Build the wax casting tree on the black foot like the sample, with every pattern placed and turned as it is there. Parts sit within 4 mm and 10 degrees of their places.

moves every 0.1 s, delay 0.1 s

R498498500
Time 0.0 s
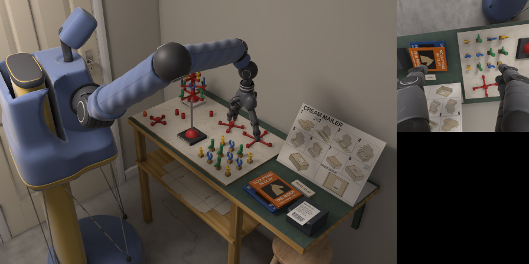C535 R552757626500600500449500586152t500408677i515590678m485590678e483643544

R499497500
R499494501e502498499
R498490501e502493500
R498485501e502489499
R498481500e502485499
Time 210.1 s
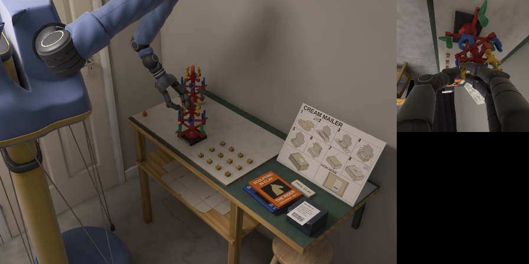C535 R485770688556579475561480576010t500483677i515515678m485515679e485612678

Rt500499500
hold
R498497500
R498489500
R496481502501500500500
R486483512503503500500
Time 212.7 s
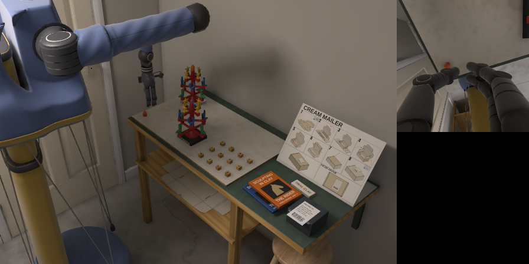C535 R437796741499600497523497403013t500482677i515517678m485517678e499662673

R477534524502517504500
R485525515501509502500
R493512506501503501500
hold
hold
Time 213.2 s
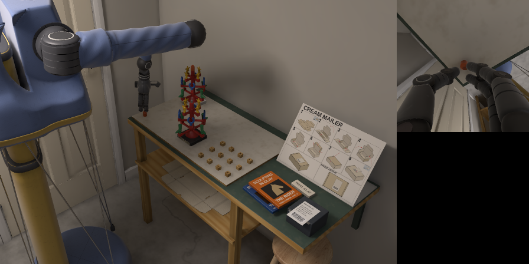C535 R430809749493600500502500400013t500482677i515517678m485517678e496674675

R499499499
hold
hold
hold
hold
R500500500
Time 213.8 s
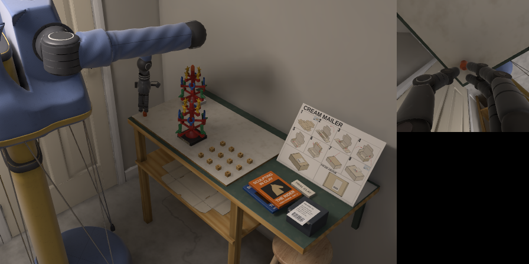C535 R430809749493600500502500400013t500482677i515517678m485517678e496674675

hold
hold
hold
R499498501500500499500t500491500i500509500m500509500
R499499501500500498500t500490500i500510500
R499503501t500492500
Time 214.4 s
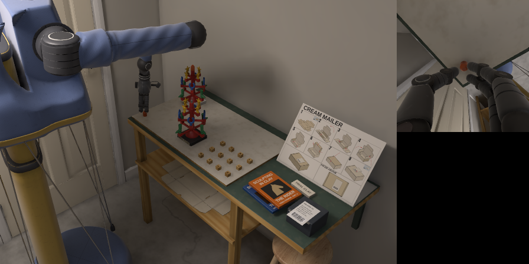C535 R430809749494600500502500400028t500474677i515524678m485525678e496674676

R499508501
R499512501
R499514500
R499511500
R499506500
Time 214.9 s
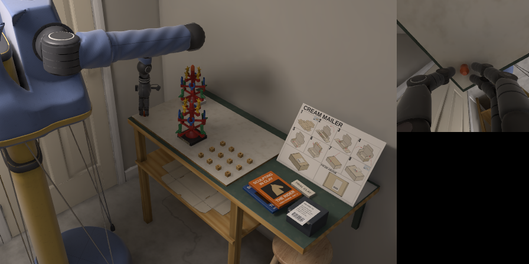C535 R430815749494600500502500400032t500472677i515527678m485526678e494678676

R499503500
hold
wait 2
Rt500505500i500496500m500496500
hold
Rt500505500i500496500
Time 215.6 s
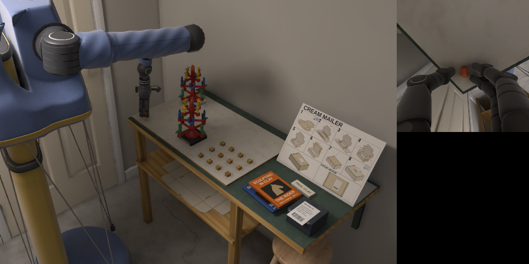C535 R430816749494600500502500400028t500474677i515525678m485525678e494679676

Rt500505500i500496500m500496500
Rt500505500i500496500m500496500
Rt500505500i500496500m500496500
Rt500505500i500496500m500496500
Rt500505500i500496500m500496500
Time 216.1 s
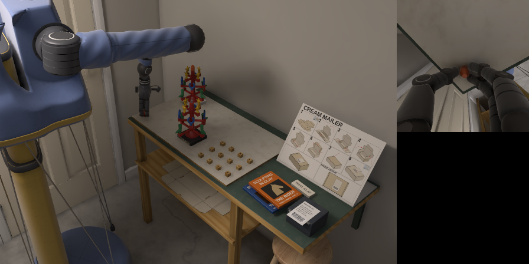C535 R430816749494600500502500400015t500482677i515519678m485519678e494679676

Rt500499500i500496500m500501500
Rt500503498i500498499m500498499
Rt500511495i500493497m500492497
Rt500515494i500491497m500489497
Rt500511496i500493497m500491497
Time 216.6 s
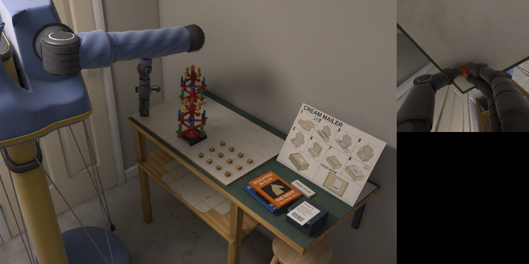C535 R430816749494600500502500400010t500485676i515516677m485518678e494679676

Rt500512496i500491497m500490497
Rt500512495m500489496
Ri500492497
R500494499e501493500
R503484497
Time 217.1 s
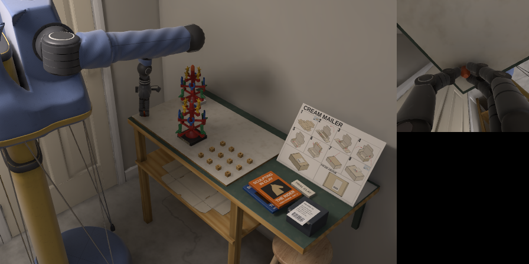C535 R430816749494600500502500400009t500485676i515516677m485518678e494678676

R510473492500504499500
R520464484500511499500
R527460477500518499500
R530460475499522499500t500513494i500490496m500488495
R529463475499525500500t500515494i500489496m500486495
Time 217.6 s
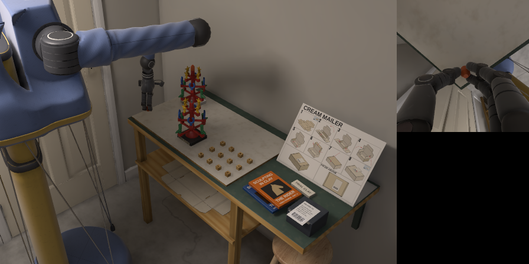C535 R439800742496600502484501401009t500486676i515516677m485518678e504667664

R529464477499528500500t500517492i500487495m500485494
R528467477499530499500e519483464
R527468478499530499500e517482465
R526468478500530499500i500488495
R526470477500531500500
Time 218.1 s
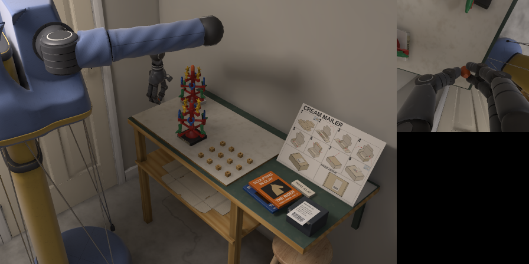C535 R455782730498600504438502422008t500486676i515516677m485518678e515658644

R528469478500531500500
R527472477500531500500e509473468
R528471477500531500500e507462468
R528470477500531500500e508469463
R529472475500530500500e508483459
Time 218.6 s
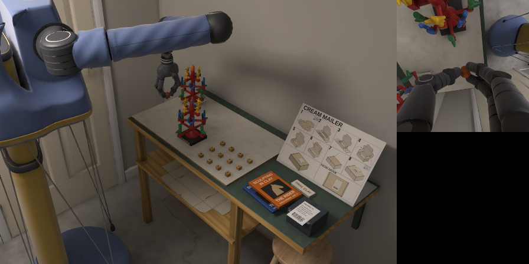C535 R471766716501600506404503473008t500486676i515515677m485518678e520644624

R531470475501528500500e508485454
R533473473501526500500e506486454
R536473471501525500500e502471454
R536483470500521500500e501475456
R534498471500515500500e502493458
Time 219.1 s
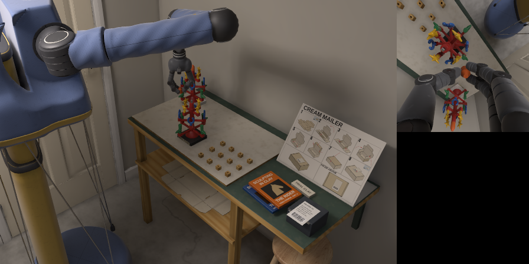C535 R487753703504600508401502515008t500486676i515515677m485518678e522633601

R525509478500508500500e503508468
R513508489500503500500t500511496i500492497m500488496e502508483
R503504498
Rt500510496m500489496
Rt500511495
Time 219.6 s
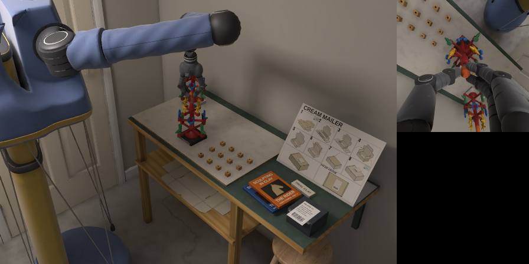C535 R497756695504600508403502526009t500485676i515515677m485518678e523635593

hold
hold
hold
hold
R499502499500500502500
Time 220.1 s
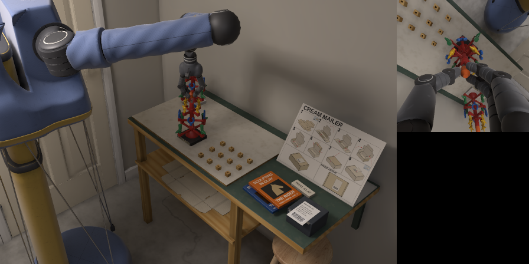C535 R496756695504600508403502526009t500485676i515515677m485518678e523635593

R499504498500500503500
R499505497500499503500
R499504499
R499505500
R498504501
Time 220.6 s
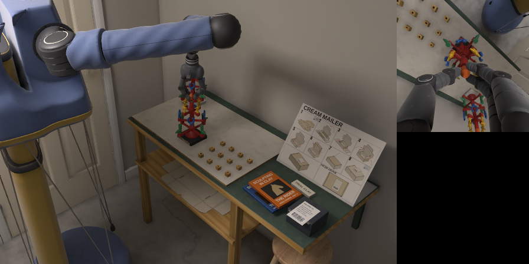C535 R497759694500600508403498525009t500485676i515515677m485518678e523637591

R498504500
R498504500
R498503500
Rt500513495i500491497m500487495
Rt500515494i500490496m500486495
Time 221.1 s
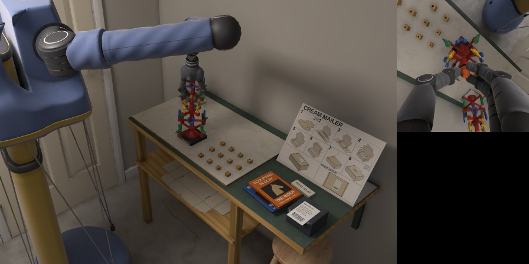C535 R497760694500600508403498525009t500485676i515515677m485517677e524638591

Rt500516493i500488496m500485494
R498502500500499500500
R499502500500490500500
R499502501500481500500
R499502501500481500500e499498503
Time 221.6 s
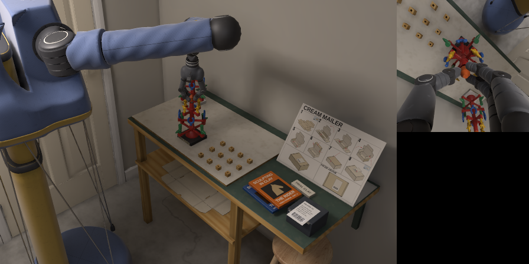C535 R497760695499600508401498516008t500486676i515515677m485517677e524638591

R498502501500486500500
R498502501
R498502500500497500500
hold
hold
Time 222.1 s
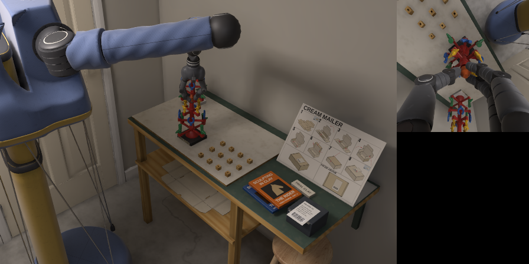C535 R497760695498600508400498499008t500486676i515515677m485517677e523637591

R498502501499490500500
R499502502499481500500
R499502502500480500500
R498502501500486500500
R498502500500492500500
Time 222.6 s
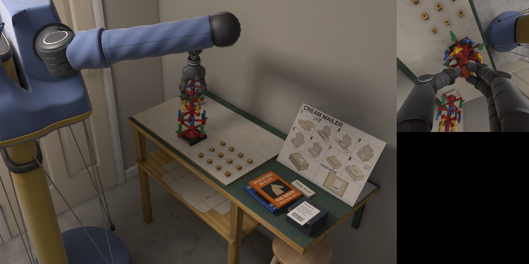C535 R497760695496600506403497476008t500486676i515515677m485517677e523636593

hold
hold
R498502500500490500500
R498502501500481500500e499497505
R498502501499481500500
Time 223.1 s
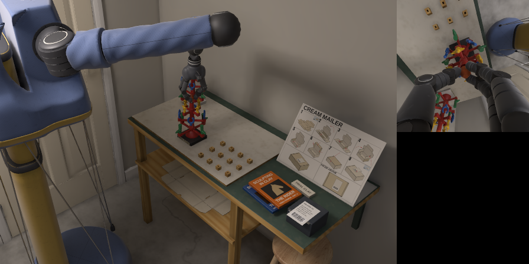C535 R497760695495600506406497465008t500486676i515515677m485517677e523635594

R498502501499486500500
R498502501500492500500
hold
hold
R498502500500490500500
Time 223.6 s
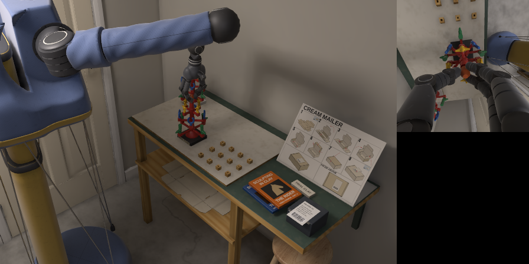C535 R497760696494600504414497449008t500486676i515515677m485517677e523634595

R497502501500480500500
R497502501500480499500
R498502501500486499500
R498502501499493500500
R498502500
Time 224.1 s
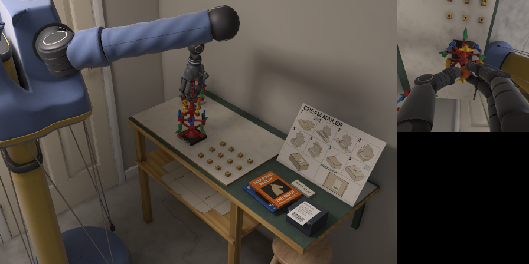C535 R497760696493600502429497429008t500486676i515515677m485517677e522632598

R498502500500499500500
hold
hold
R498502501500490500500e499498506
R497502501500481500500
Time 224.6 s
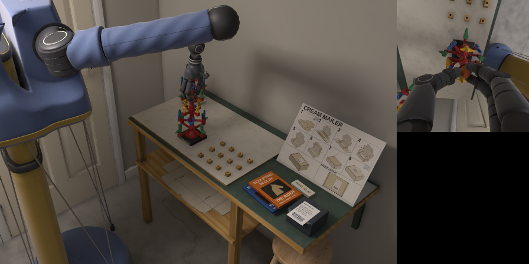C535 R497760696493600502431497428008t500486676i515515677m485517677e522631598

R497502501500481500500
R497502501500486500500
R498502500500492500500
hold
hold
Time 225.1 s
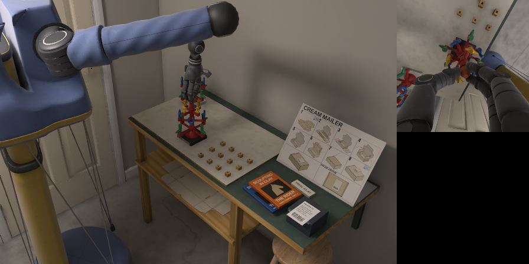C535 R497762696493600500451497413008t500485676i515515677m485517677e522630600

hold
hold
R498500500
hold
R498501500
hold
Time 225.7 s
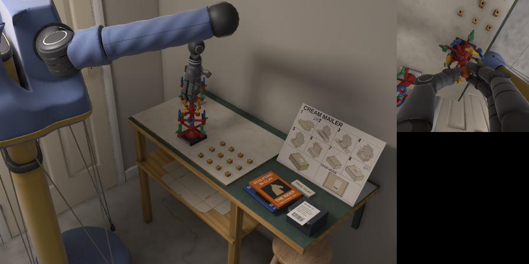C535 R497762696493600501451497413008t500485676i515515677m485517677e522630600

hold
hold
R498500500
R498501500
R498502500
hold
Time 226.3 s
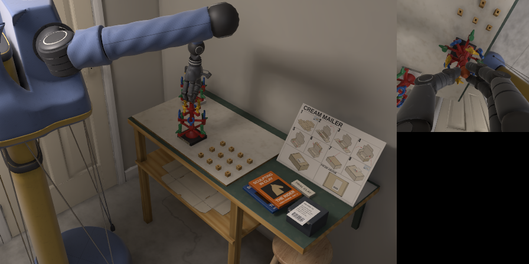C535 R497763696493600501451497413008t500485676i515515677m485517677e522631601

R498500500
R498500500
hold
hold
hold
Rt500508497i500494497m500492497
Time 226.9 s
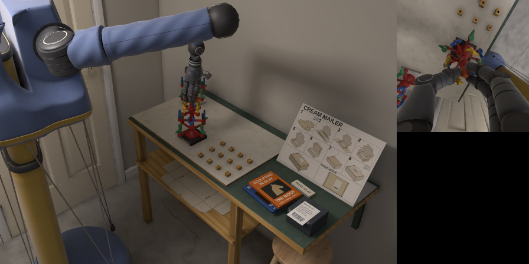C535 R497763696493600501451497413008t500485676i515515677m485517677e522631601

Rt500501500i500499500m500499500
Rt500499500i500502500m500502500
Rt500498500i500503500m500503500
Rt500497500i500504500m500504500
Rt500491500i500509500m500508500
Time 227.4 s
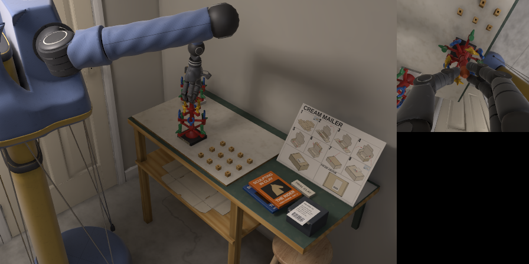C535 R496763696493600500451497413014t500482676i515518677m485520677e522631601

Rt500480499i500518500m500517500
Rt500483500m500514501
Rm500508500
hold
R499493501
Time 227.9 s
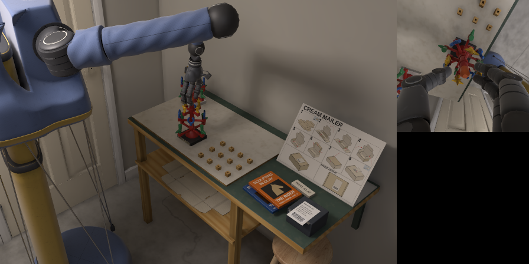C535 R496763696493600500451497413049t500463676i515535677m485535678e522631601

R499484501
R496471497
R492460491e495475485
R487454482
R482456472
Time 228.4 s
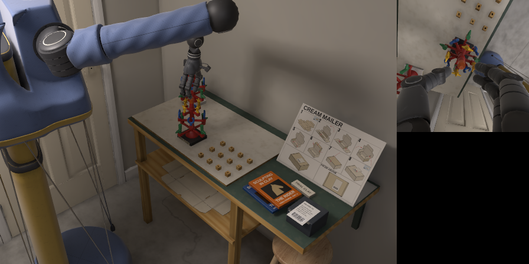C535 R494748692493600501451497413050t500463676i515535677m485535678e520621594

R483469473499500500500
R490487485
hold
hold
R498500502
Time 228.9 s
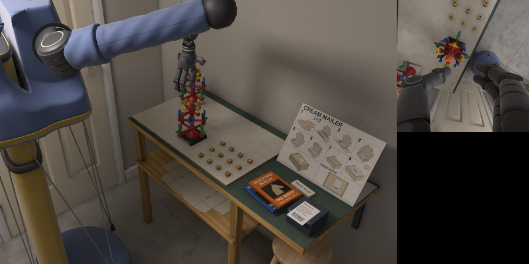C535 R490741685493600500451497413050t500463676i515535677m485535678e519618588

hold
hold
hold
hold
R498499500
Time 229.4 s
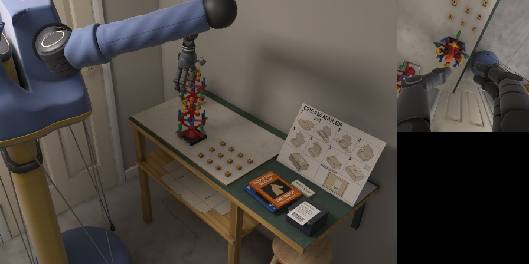C535 R490741685493600500451497413050t500463676i515535677m485535678e519618587

hold
hold
hold
hold
hold
hold
